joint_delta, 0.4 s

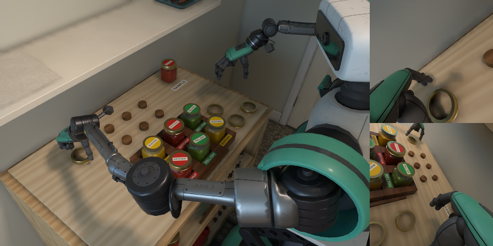R joints 113 89 -106 118 97 -52 -12, 460 -305 187, 0 1 -100, 79 62 1, 90, tips 14 -6 124, 24 99 125, 7 100 125, -10 40 66, -21 39 60. L joints 79 27 -78 45 61 -46 25, 731 249 53, 0 1 -100, -100 -1 0, 96, tips 16 10 123, 24 -102 125, 6 -104 126, -10 -40 66, -22 -39 59. Torso joints 230. Base. Camera 76 574 812, 41 -60 -69, -81 -59 4

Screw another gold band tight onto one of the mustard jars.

R492499509433598470335501t500500500i501501500m500500500r500500499l500500500 Lt500500500i500498499m500500500r500500500l501500499
